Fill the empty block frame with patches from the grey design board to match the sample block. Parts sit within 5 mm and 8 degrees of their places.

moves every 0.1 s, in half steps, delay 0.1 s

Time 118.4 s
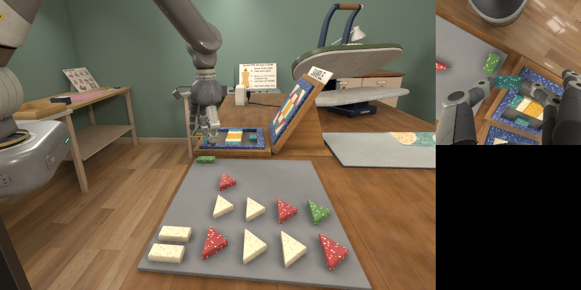C521 R489562447500600500476500597052t500461676i530611667m500536678r470611668e437435386

R513508592500536500500
R512514588501534498500
R510518581501530498500
R509516566503524499500
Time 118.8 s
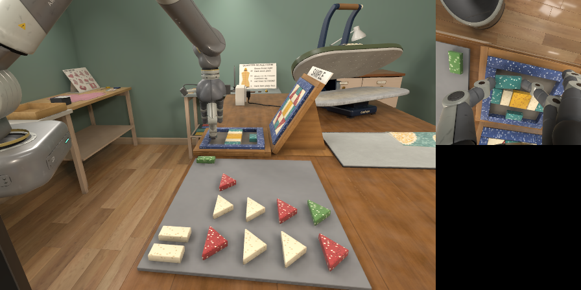C521 R492564467500600499503501600052t500461676i530611667m500536678r470611668e442443400

R507514550503518499500
R505510531501512498500
R503506518501506498500
R502502507
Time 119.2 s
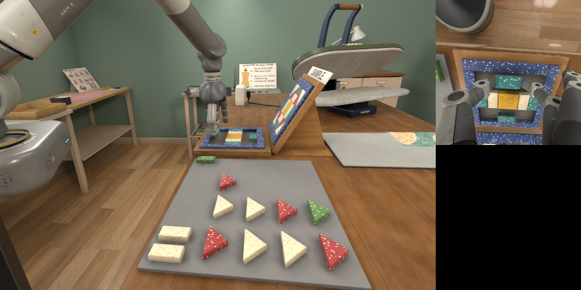C521 R493567475501600500513500599052t500461676i530611667m500536678r470611668e444447406

hold
R500500500502500501500
hold
hold
